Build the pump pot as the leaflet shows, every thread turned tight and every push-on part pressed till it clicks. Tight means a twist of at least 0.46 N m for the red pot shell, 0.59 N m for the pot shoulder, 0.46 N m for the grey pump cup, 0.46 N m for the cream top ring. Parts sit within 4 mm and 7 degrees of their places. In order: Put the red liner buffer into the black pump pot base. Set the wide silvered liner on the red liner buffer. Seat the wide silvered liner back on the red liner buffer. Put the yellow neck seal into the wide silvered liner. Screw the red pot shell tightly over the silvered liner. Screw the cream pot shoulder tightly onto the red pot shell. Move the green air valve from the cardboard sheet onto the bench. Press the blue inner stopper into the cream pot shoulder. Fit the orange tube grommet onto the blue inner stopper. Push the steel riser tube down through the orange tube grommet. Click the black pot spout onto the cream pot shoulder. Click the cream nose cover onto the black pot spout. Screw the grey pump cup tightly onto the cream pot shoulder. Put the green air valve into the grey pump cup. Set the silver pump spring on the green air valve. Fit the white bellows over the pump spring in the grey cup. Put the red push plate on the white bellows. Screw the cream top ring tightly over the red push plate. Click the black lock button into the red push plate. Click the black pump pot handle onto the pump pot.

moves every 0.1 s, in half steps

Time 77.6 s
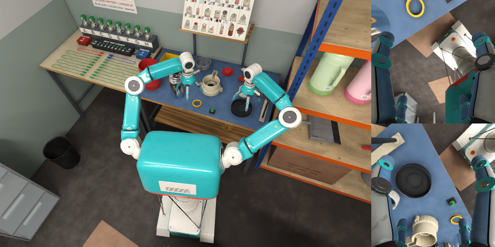C555 R566758470500600500401500515126t500427623i572500623m500572623r428500623e601720410 L486747484500600501599500486126t500573623i573500623m500427623r427500623e419709463

R500498502 L502498502
B500500498
B500500494
B500500486
R501500504 B500500476
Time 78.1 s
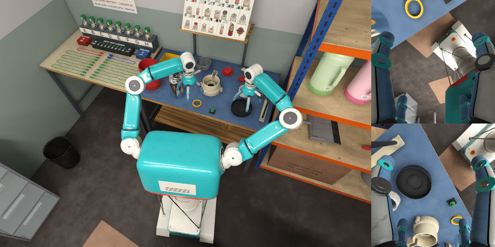C555 R568758468500600500401500517126t500427623i572500623m500572623r428500623e602720408 L488746483500600501599500484126t500573623i573500623m500427623r427500623e420709464

R504500503 B500501468
B499502463
B499502456
B499503449
R504500503 L504500503 B499504442
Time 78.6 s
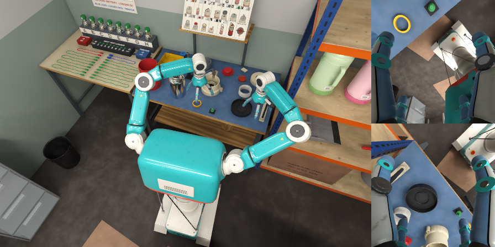C555 R580758453500600500405500530126t500427623i572500623m500572623r428500623e606720391 L503747479500600501596500471126t500573623i573500623m500427623r427500623e432709469

R502498500 B500506437
B500507431
B500509423
R500498500 B502510412
L506500503 B502513405
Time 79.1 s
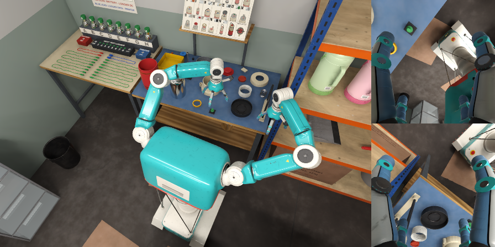C555 R595758426500600500413500549126t500427623i572500623m500572623r428500623e606720361 L525747468501600501587500452126t500573623i573500623m500427623r427500623e452709472

B502515400
B502517391
B501519382
L504500501500502500500 B499522379
R496496499500502500500 B500524375
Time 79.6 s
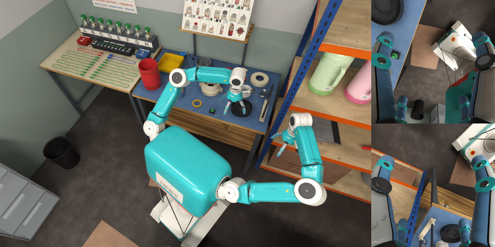C555 R603758390500600500429500571126t500427623i572500623m500572623r428500623e598720324 L547746448501600501571500430126t500573623i573500623m500427623r427500623e477709472

B501526370
B500530376
B500532380
B502535371
B501538374
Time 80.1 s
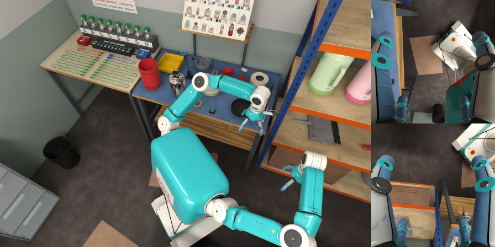C555 R602759344499600501455499589126t500427623i572500623m500572623r428500623e576720283 L566747417501600501546500411126t500573623i573500623m500427623r427500623e507709461

B502541380
B504543376
B505546380
R504502499 B501550394
R494490511 B502552398
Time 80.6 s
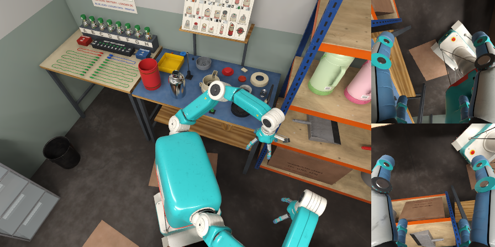C555 R586758308500600500479500598126t500427623i572500623m500572623r428500623e546720255 L571746388502600500522500402126t500573623i573500623m500427623r427500623e526709445

L501498506 B505554394
L511504494502500502500 B503557406
R500498502 L498496502 B501560429
B504562438
R498496502 B502563445
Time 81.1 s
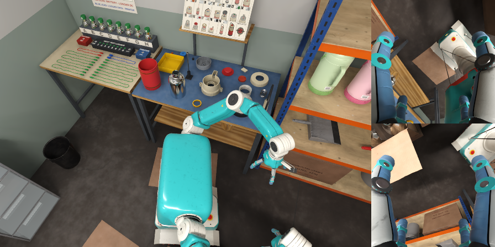C555 R563758276499600500510500600126t500427623i572500623m500572623r428500623e508720236 L572747356500600500492500400126t500573623i573500623m500427623r427500623e543709425

R493496493500498498500 L489494492 B499558482
R503496509 L500496510498498500500 B499555504
R509500508 B501555503
L497498495 B503554507
R496496501
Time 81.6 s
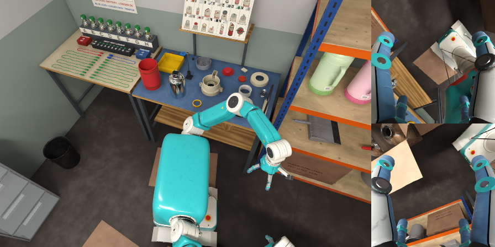C555 R559758275500600500510500599126t500427623i572500623m500572623r428500623e498720235 L569746355501600500491500400126t500573623i573500623m500427623r427500623e544708422

hold
hold
R494496497
hold
hold
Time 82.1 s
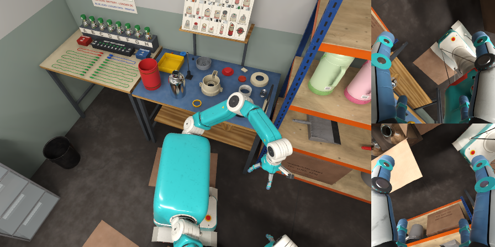C555 R559758274500600500511500599126t500427623i572500623m500572623r428500623e499720235 L569747355501600500490500400126t500573623i573500623m500427623r427500623e544708422

hold
hold
hold
hold
B500500497
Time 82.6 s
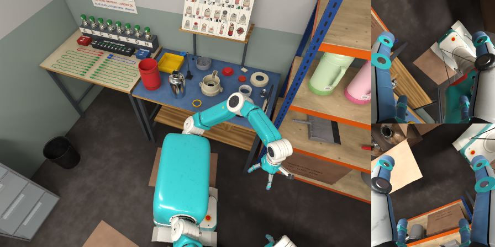C555 R559758274500600500511500599126t500427623i572500623m500572623r428500623e498720235 L569747354501600500490500401126t500573623i573500623m500427623r427500623e545708422

B500500488
B502500475
R497496495 B505500469
L503500496 B504499480
R499496504
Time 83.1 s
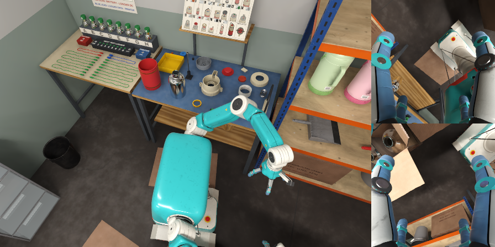C555 R553758269500600500517500599126t500427623i572500623m500572623r428500623e491720234 L569747349501600500484500401126t500573623i573500623m500427623r427500623e547708418

hold
hold
hold
hold
hold
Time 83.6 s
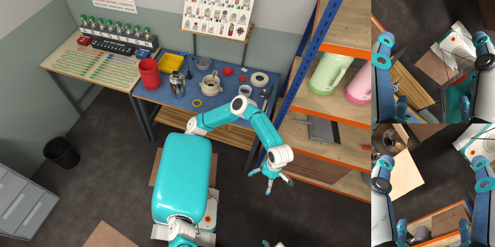C555 R553758269500600500517500599126t500427623i572500623m500572623r428500623e491720234 L568747349501600500484500401126t500573623i573500623m500427623r427500623e548708418

R500476512500496500500t500507500i493500500m500493500r507500500 L482482521 B500500500
R501454527500490500500t500512500i488500500m500488500r512500500 L466466543
R501436539500486500500t500511500i489500500m500489500r511500500 L460462550500500502500
R501430541500484500500t500509499i490500499m500490499r510500499 L466468541
R502440535500486500500t500506500i490500500m500489500r510500500 L482480523
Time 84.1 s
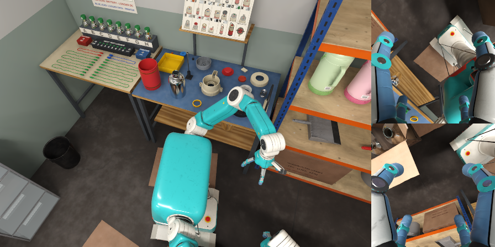C555 R554745277500600500506500600103t500442623i558500623m500558623r442500623e495715240 L561740359500600499484499401126t500573623i573500623m500427623r427500623e545704427

R501454527500490500500t500505500i489500500m500489500r511500500
R499474514t500505500i488500500m500488500r512500500
Rt500506500i489500500m500489500r511500500
Rt500508500i496500500m500496500r504500500
Rt500508500i496500500m500496500r504500500
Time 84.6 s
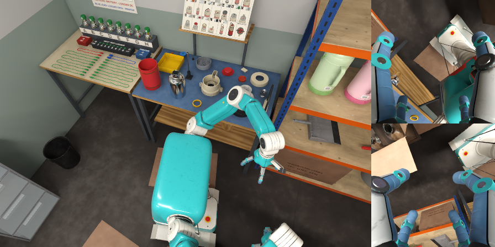C555 R554740280500600500503500600080t500451623i544500623m500544623r456500623e496712243 L561739359500600500484500401126t500573623i573500623m500427623r427500623e545704428

Rt500509500
Rt500504500i487500498m500487498r513500498
R498496500t500502500i498500500m500499500r502500500 L498496500
Rt500508498i490500498m500490498r510500498 L496496499
Rt500502500i505500501m500505501r495500501
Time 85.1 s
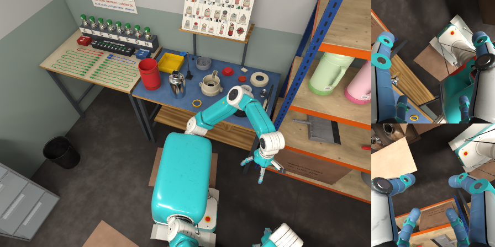C555 R554740280500600500503500600062t500461622i536500622m500536622r464500622e496712243 L561739359500600500484500401126t500573623i573500623m500427623r427500623e545704428

L498496502
Rt500497501i506500501m500506501r494500501
hold
B500500501
B500500504
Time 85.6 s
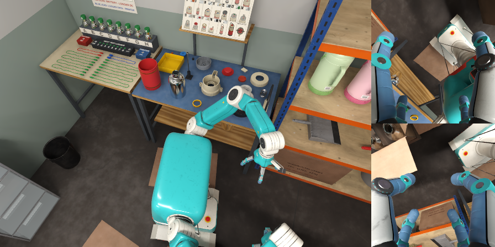C555 R554740280500600500503500600070t500459623i541500623m500541623r459500623e496712243 L561739359500600500484500401126t500573623i573500623m500427623r427500623e545704428

B500500510
B500500517
B499500523
R498496502 B499501527
B499502530
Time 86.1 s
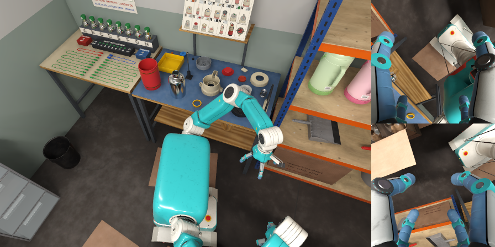C555 R560740286500600500496500600070t500459623i541500623m500541623r459500623e503712244 L560739365500600500491500400126t500573623i573500623m500427623r427500623e541704432

B500503534
B500504539
L500498502 B499506542
B499507547
B499509552
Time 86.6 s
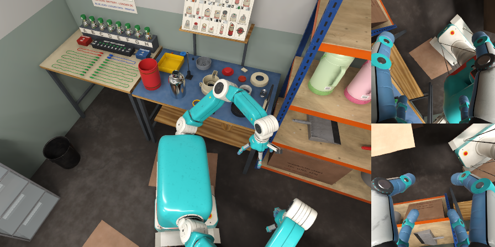C555 R571740299500600500481500598070t500458623i541500623m500541623r459500623e521712249 L559739378500600500507500400126t500573623i573500623m500427623r427500623e530704440

R502498502 B499511556
B500512563
L498496500 B503514579
B502513587
L517506509 B498510589
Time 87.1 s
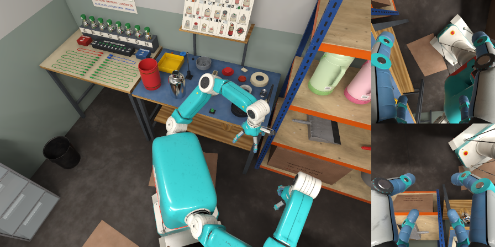C555 R582740322500600500462500593070t500458623i542500623m500541623r458500623e542712263 L555739397500600500526500403126t500573623i573500623m500427623r427500623e515705452

R502498500500498500500 B496508593
B495505602
B493503608
R503498507 B491499608
B490497610
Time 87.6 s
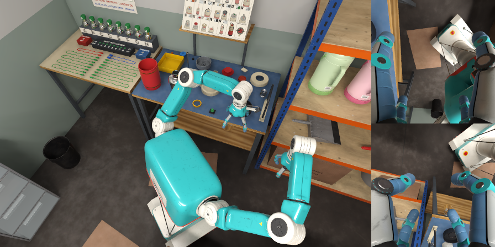C555 R588740360500600500437500578070t500458623i542500623m500541623r458500623e566712292 L541739424500600500551500414126t500573623i573500623m500427623r427500623e490705466

B490494610
B489490604
B489486596
R500498498 B489483588
L502498500 B490479582
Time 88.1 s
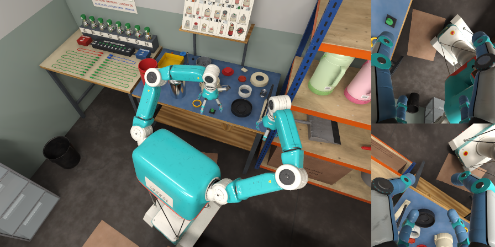C555 R577740408500600500413500549070t500458623i542500623m500541623r458500623e582712337 L510739451500600500579500439126t500573623i573500623m500427623r427500623e447705471

R502498502 B491475577
B492472576
R502498500 L502500502 B493469577
B493465578
L502498502 B493462579
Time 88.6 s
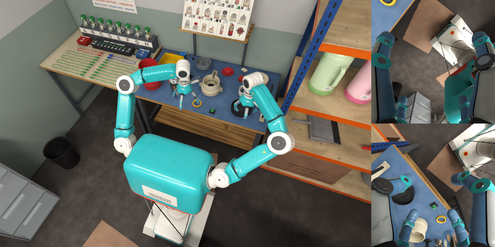C555 R555740440500600500402500521070t500458623i542500623m500541623r458500623e581712374 L478739461500600500594500466126t500573623i573500623m500427623r427500623e411705461

B493459579
B493456578
B493453576
L501492486 B495452563
R504492487 B497457548
